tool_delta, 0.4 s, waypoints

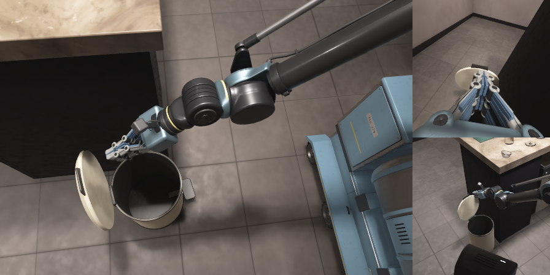R -170 727 231, -77 57 -28, -30 6 95, 0. Camera 1427, 6 93 36, 100 -6 0

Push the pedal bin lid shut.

R533496627498500493501
